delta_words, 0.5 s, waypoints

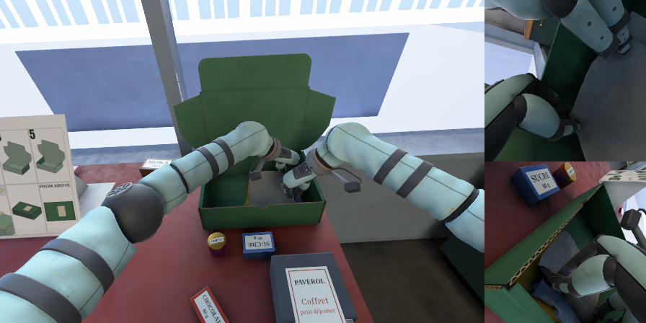R 120 428 393, 7 97 24, -100 9 -4, 0, tips 12 34 105, 14 46 106, 5 38 53. L 120 428 491, 7 92 39, -100 9 -3, 0, tips 13 -30 104, 15 -42 105, 5 -38 53. Base. Head 8 24. Camera 1277, -2 62 78, 100 3 0

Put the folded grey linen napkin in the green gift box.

R left 1 away 1t501500499i501499499m500500503 L left 1 up 1 near 1t500499499i499498500m500501504 B500500500
